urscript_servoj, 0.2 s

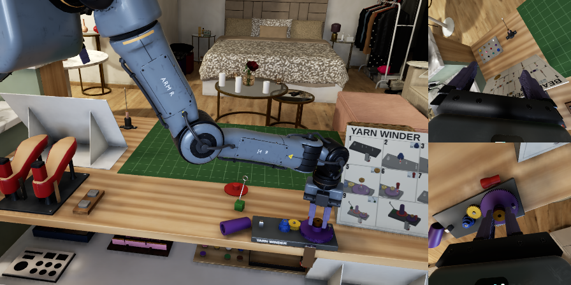R joints 14 14 45 60 1 -80 129, 379 -609 61, 0 0 -100, 5 -100 0, 26. L joints 14 22 -9 121 20 -104 144, 532 335 411, 51 24 -83, -34 -83 -45, 94. Torso joints 628. Base. Camera -446 -650 661, 83 36 -43, 41 -91 2
servoj([0.2493, 0.2526, 0.7892, 1.0415, 0.0195, -1.3956, 2.2488]) # right
rq_move(186) # right
servoj([0.2481, 0.3879, -0.1640, 2.1132, 0.3547, -1.8085, 2.5178]) # left
rq_move(0) # left
set_torso([0.628])
set_base([0.000, 0.000, 0.0000])

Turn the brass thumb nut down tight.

servoj([0.2497, 0.2523, 0.7889, 1.0415, 0.0230, -1.3956, 2.2525]) # right
rq_move(156) # right
set_base([0.000, 0.000, 0.0001])
